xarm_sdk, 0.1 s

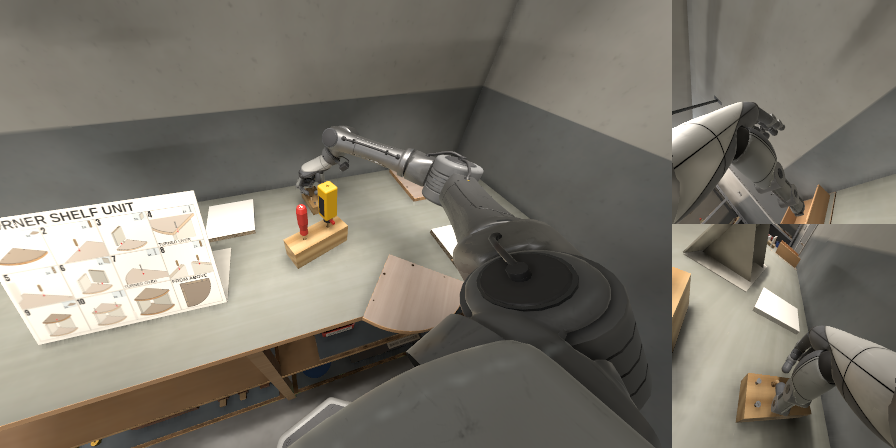R 738 -333 64, 3 5 -100, 52 85 6, 8, tips 17 33 122, 18 68 124, 7 47 80, -11 43 71. L 643 497 471, 69 32 -65, -68 -2 -73, 104, tips 9 10 133, 25 -112 135, 7 -113 135, -11 -113 131. Base. Head -33 45. Camera 124 -44 592, 59 -38 -71, -54 -84 0
right.set_servo_cartesian([737.5, -332.8, 63.9, 176.5, 0.1, 148.8])
right.set_gripper_position(65)
right.move_thumb(16.8, 33.2, 122.0)
right.move_index(18.4, 67.8, 124.0)
right.move_middle(6.7, 46.8, 79.9)
right.move_ring(-10.7, 43.3, 71.3)
left.set_servo_cartesian([643.1, 496.7, 471.2, -131.7, 11.9, -75.1])
left.set_gripper_position(850)
left.move_thumb(8.8, 9.9, 133.1)
left.move_index(24.9, -112.4, 134.9)
left.move_middle(6.5, -112.6, 135.3)
left.move_ring(-11.4, -113.2, 131.3)
base.move(0.0, 0.0, 0.0)
head.move(-32.8, 45.4)

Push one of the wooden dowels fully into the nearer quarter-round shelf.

right.set_servo_cartesian([737.7, -332.1, 52.0, 176.4, 0.1, 148.8])
right.move_thumb(17.1, 33.0, 122.0)
right.move_index(18.7, 67.6, 123.9)
right.move_middle(6.7, 46.8, 80.0)
right.move_ring(-10.7, 43.2, 70.8)
left.set_servo_cartesian([643.1, 496.5, 471.3, -131.7, 11.9, -75.1])
left.move_middle(6.5, -112.5, 135.3)
